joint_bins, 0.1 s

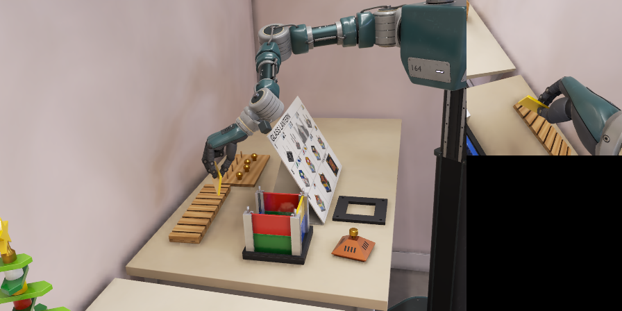R joints 87 39 -108 91 32 -68 96, 673 -195 197, 20 -13 -97, 90 -38 23, 2, tips 15 37 125, 24 53 126, 6 55 126, -10 42 56, -22 41 51. Torso joints 818. Base. Camera 1222 891 714, -45 -81 -36, -85 51 -9

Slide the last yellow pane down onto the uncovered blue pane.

124 110 132 122 133 99 144 1 128 128 128 128 128 128 128 128 128 128 128 128 128 128 128 128 128 128 128
